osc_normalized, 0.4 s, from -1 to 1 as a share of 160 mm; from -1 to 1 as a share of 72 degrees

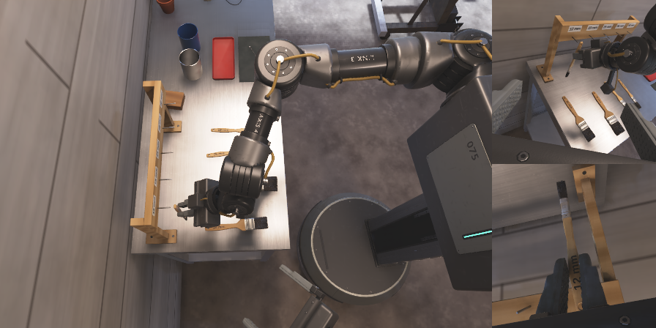R 709 -89 204, 73 -7 -68, 9 100 -1, 14. L 526 140 371, 60 -65 -47, -69 -72 12, 110. Camera 560 110 1052, -3 -34 -94, -99 12 -1

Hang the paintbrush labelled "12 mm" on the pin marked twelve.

[0.098, -0.008, -0.018, 0.000, 0.000, 0.000, 1.00, 0.000, 0.000, 0.000, 0.000, 0.000, 0.000, -1.00]
